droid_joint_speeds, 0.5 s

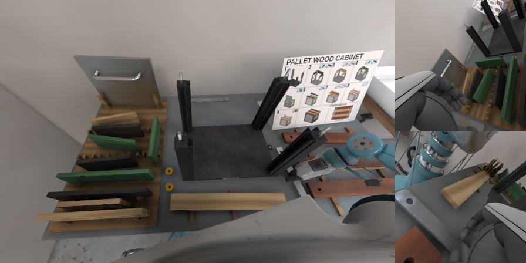R joints 124 118 -146 113 105 -61 -97, 221 -411 4, 0 -1 -100, 12 99 -1, 11, tips 17 28 108, 18 63 109, 6 45 63. L joints 57 99 -28 103 125 -78 -40, 402 437 341, 1 0 -100, -64 77 0, 37, tips 15 -21 124, 24 -73 126, 6 -73 125. Torso joints 239. Base. Head -16 56. Camera 165 -20 553, 54 -15 -82, -27 -96 0

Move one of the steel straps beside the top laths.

[-0.23, -0.15, 0.00, -0.05, 0.14, 0.27, -0.13, 1.00, 0.000, 0.000, 0.000, 0.000, 0.000, 0.000, 0.000, 0.000, 0.000, 0.00, 0.01, -0.01, 0.01, 0.00, 0.01, -0.01, 0.61, 0.000, 0.000, 0.000, 0.000, 0.000, 0.000, 0.000, 0.000, 0.000, 0.002, 0.000, 0.000, 0.000, 0.00, 0.00]
